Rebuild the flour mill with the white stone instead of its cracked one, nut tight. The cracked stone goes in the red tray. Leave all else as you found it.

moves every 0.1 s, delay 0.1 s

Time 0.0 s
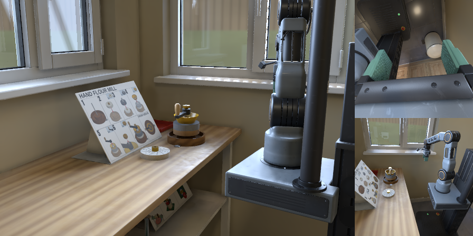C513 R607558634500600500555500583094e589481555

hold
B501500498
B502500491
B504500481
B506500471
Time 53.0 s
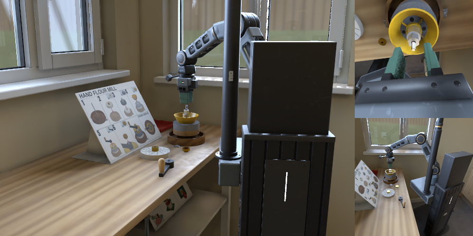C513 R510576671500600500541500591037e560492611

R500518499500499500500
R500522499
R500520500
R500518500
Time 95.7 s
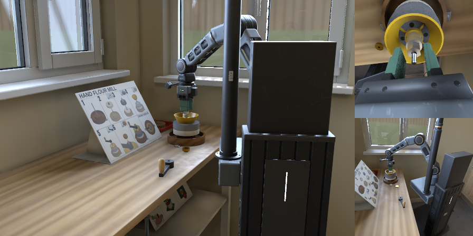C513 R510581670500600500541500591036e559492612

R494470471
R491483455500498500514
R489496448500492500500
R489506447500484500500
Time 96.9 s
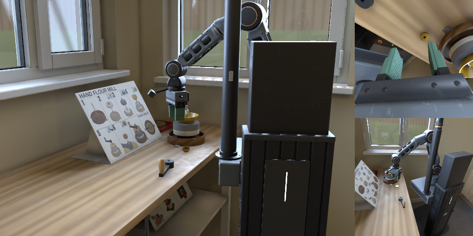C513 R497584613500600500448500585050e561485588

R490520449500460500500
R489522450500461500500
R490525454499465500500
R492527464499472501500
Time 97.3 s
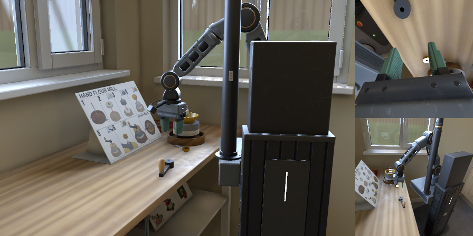C513 R493593592501600501410500544050e554487583

R496526479499484501500
R499521492499493500500
R500512499
hold
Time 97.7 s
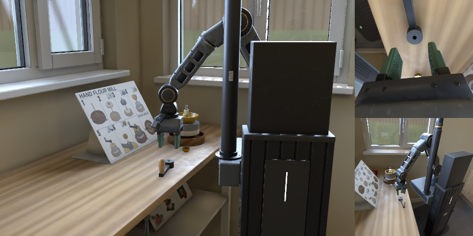C513 R491603585501600500403501524050e548490582

R500500500
hold
R499502500
R500510501
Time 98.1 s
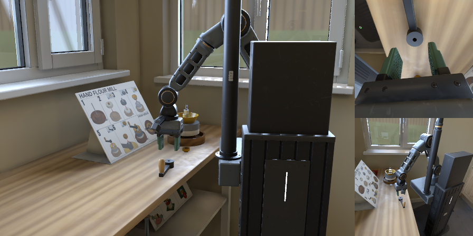C513 R491603585500600500403500524050e548490582

R500518501
R500524501
R499525501
R500522500
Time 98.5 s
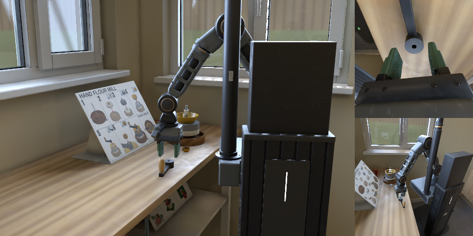C513 R491612585501600500403501524050e542494582

R500518500
R500515500
R500512500
R500506500
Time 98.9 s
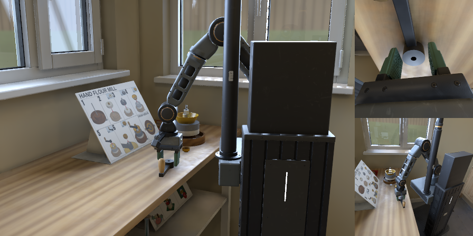C513 R491619585501600500403501524050e537498582

hold
R500500500500499501478
hold
R501500500500500500500
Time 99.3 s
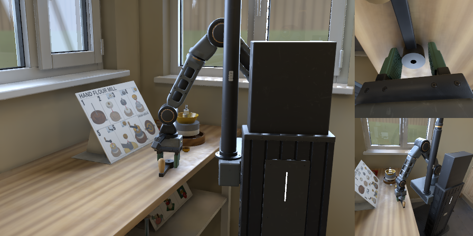C513 R491619585500600500403500523050e537498582

hold
hold
hold
hold
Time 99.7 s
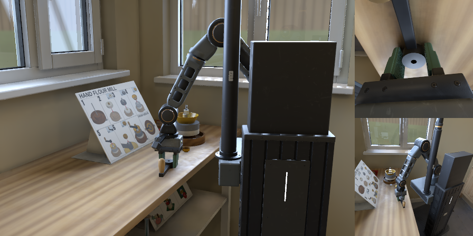C513 R491619585500600500403500524039e537498582

hold
R500488500
R500475502
R501462508500501500500
R504457516
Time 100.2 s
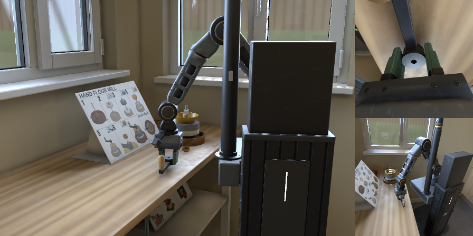C513 R491613586500600500403500524039e543493583

R506459528500503500500
R509464540500504500500
R509469547500505500500
R510472549500505500500
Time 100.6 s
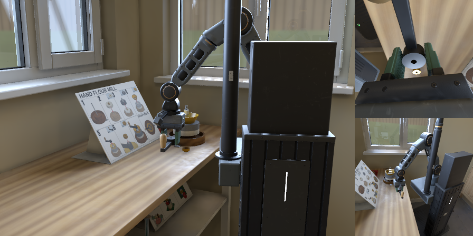C513 R494596599500600500404500528039e555487587

R510473550501504499500
R510473551501504499500
R509473550500504500500
R510473550500504500500
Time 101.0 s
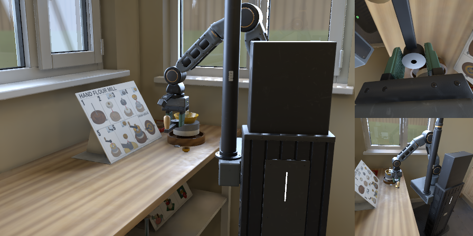C513 R499585619500600500406500534039e562485592

R510473550500503500500
R510474551501503500500
R510477552501503500500
R510481553
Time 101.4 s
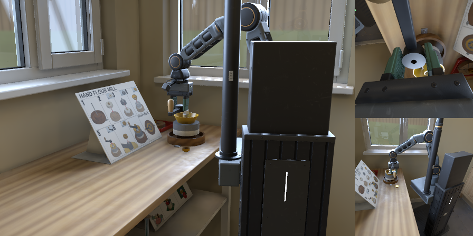C513 R503574640500600500408500539039e564485597

R511488554500501500500
R511494555
R509502548
R507508537
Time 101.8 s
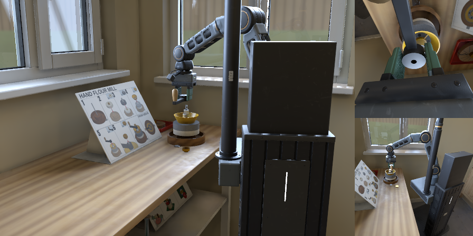C513 R507569660500600500408500540039e563488604

R504514522
R502516510
R500512502
hold
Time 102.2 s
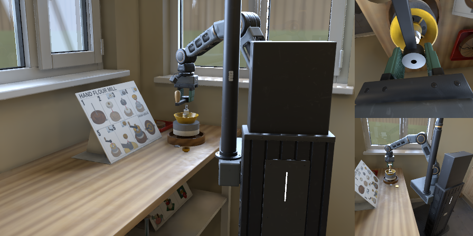C513 R510575671500600500408500540039e560492611

hold
hold
R500501500
R501503500
R501505500
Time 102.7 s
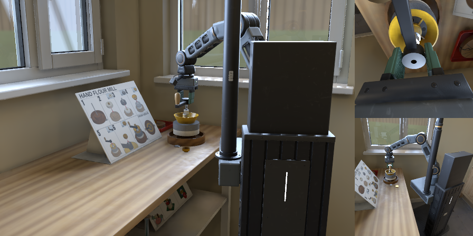C513 R509576671500600500408500540039e560492611

R500505500
R500505500
R500505500
R500506500
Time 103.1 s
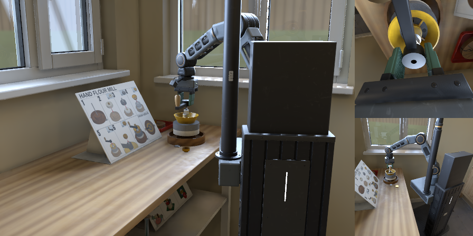C513 R510578671500600500408500540039e559492612

R500506500
R500505500
R500505500
R501505500
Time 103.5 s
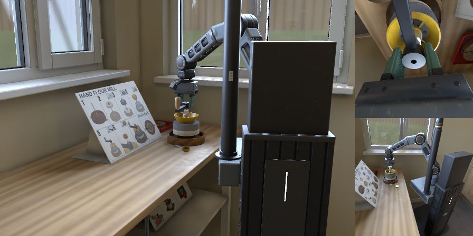C513 R509581671500600500408500540039e559493613

R501505499
R500505499
R500505500
R500504500
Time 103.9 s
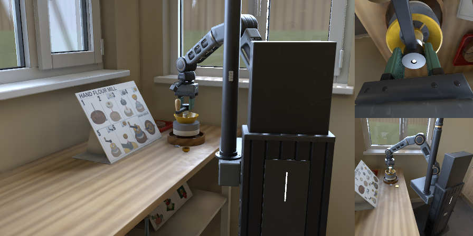C513 R510583670500600500408500540039e558493613

R500500500
hold
hold
hold
hold
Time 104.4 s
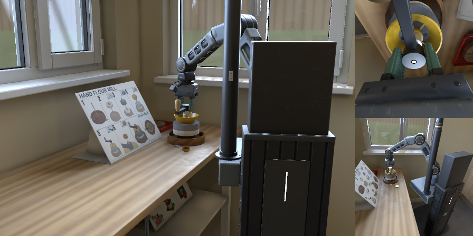C513 R510583670500600500408500540039e558493613

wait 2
R499500501
R498500501
R498500500500499500500
R499500498500498500500
R501500498500501500500
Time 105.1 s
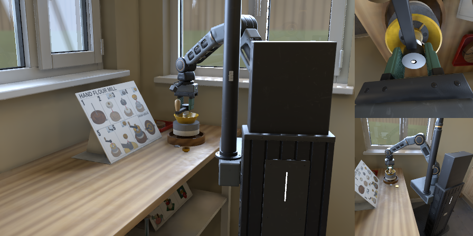C513 R509583671500600500408500539039e558494613

R502500499499505500500
R502500501499500500500
R501501502500494500500
R499501502500498500500
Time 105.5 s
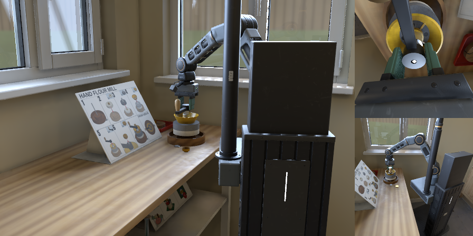C513 R510583671500600500408500538039e558493613

R497501500500506500500
R498501499500503500500
R499501497500496501500
R501501498500497500500
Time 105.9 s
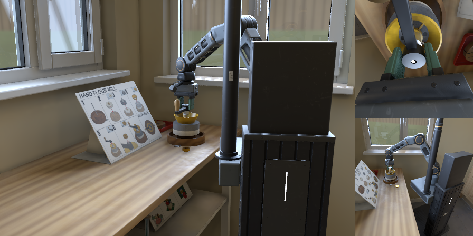C513 R509583671500600500408500539039e558493613

R502501499500502500500
R501501500
R501501501
R500501501
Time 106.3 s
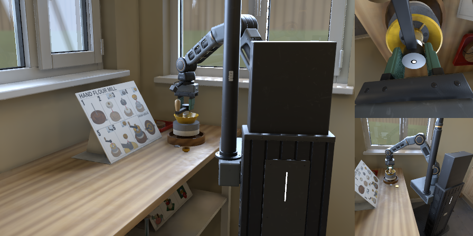C513 R510583670500600500409500541039e558493613

R500501500500499500500
hold
hold
R500501498499504500500
R501501497499506500500
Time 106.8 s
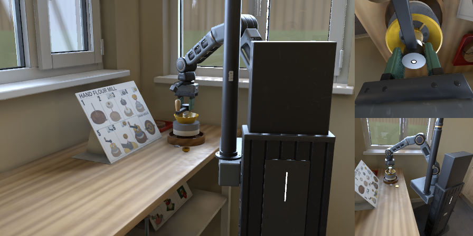C513 R510583671500600501408500540039e558493613

R502500499499500500500
R503500501499493500500
R501500503
R498501503500500500500
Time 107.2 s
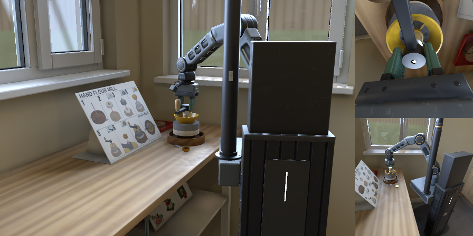C513 R510583671500600500408500538039e558493613

R497501500500504500500
R497500498500505500500
R499501497500498500500
R501501497500491500500
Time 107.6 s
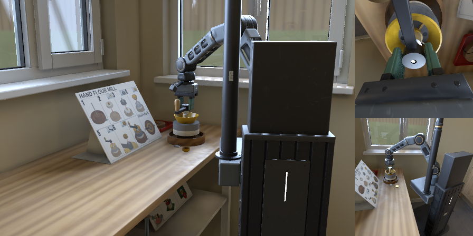C513 R509583671500600500409500542039e558494613

R502500498500495500500
R502500499500504500500
R502500500500510500500
R502500501500510500500
